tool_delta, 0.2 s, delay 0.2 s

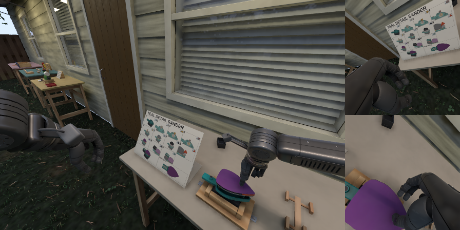R 279 468 348, -16 97 -20, 60 26 75, 35, tips 15 22 125, 24 72 126, 6 72 125, -10 40 66, -21 39 59. L -224 290 266, 0 100 0, -17 0 -99, 19, tips 15 -30 124, 24 -63 125, 7 -64 125, -10 -41 66, -21 -39 60. Base. Camera 613, 0 46 89, 100 0 0

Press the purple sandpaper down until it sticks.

R524486495483500500501t500500500i500500500m500500500r500500500l500500499 L500500500500500500501t500500500i500499501m500500500r500500500l501500500 B500500500
